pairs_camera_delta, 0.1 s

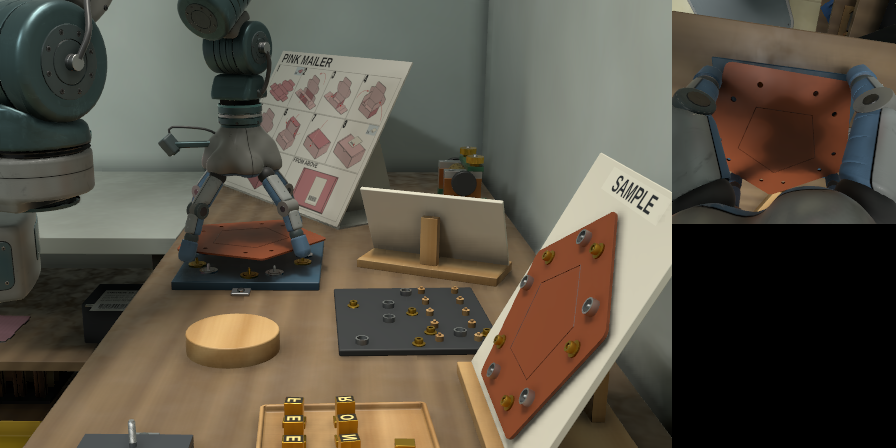R -127 20 1161, 1 97 25, 63 -20 75, 160, tips 0 -104 150, 106 0 150, 0 105 151, -106 0 150. Base. Camera 358, 0 -97 -26

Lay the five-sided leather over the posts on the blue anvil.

position x=+1 y=+5 z=+6 rotation rx=+0.2 ry=-1.9 rz=-0.3 thumb thumb_x=+0 thumb_y=+3 thumb_z=+1 index index_x=-5 index_y=+0 index_z=+3 middle middle_x=+1 middle_y=-5 middle_z=+3 ring ring_x=+4 ring_y=+0 ring_z=+2 | base forward=+0 left=+0 turn_left=+0.0
